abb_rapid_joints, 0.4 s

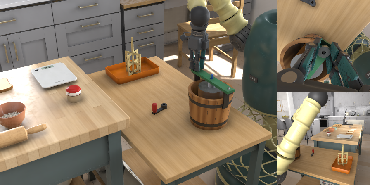R joints 153 26 51 119 140 69 135, 539 -33 238, 0 0 -100, -95 -30 0, 24. Torso joints 405. Camera 1530 1201 1010, -42 -76 -50, -87 50 -2
MoveAbsJ [153.0,26.4,51.2,118.8,140.0,68.6,135.1], vmax, fine, tool0;
g_MoveTo 23.7;
Set_torso [404.7];

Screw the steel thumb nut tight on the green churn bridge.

MoveAbsJ [159.7,20.6,42.8,118.8,147.7,63.5,164.0], vmax, fine, tool0;
g_MoveTo 15.3;
